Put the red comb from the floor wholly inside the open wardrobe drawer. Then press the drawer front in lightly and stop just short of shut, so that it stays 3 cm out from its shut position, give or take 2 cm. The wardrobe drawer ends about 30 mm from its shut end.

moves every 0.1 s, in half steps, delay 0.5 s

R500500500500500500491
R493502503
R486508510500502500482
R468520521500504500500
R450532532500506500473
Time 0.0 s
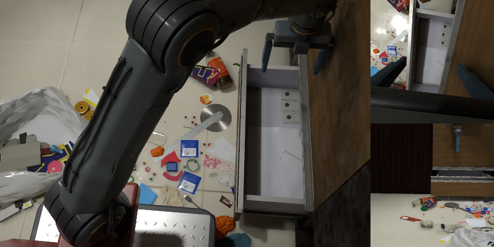C564 R561726401500600500600500491128e490606340

R436540544500506500500
R427544549500508500491
R423548550500508500500
R422548552500508500491
R422548552500508500500
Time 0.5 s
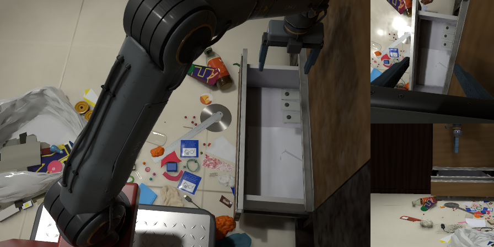C564 R556730404500600500599500489103e489606341

R423546550502508500491
R423548550502508500500
R424548552500508500491
R422548552500508502500
R422548552502508502491
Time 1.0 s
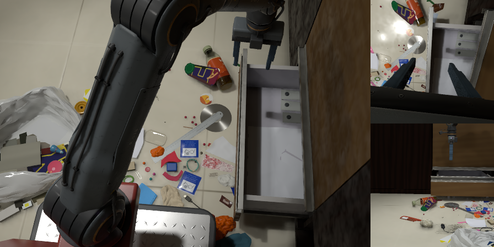C564 R535742418501600500598499482083e483608350

R423548550502508500500
R424546552502508500491
R424546552500508500500
R423548550500508500497
R422550552502508500500
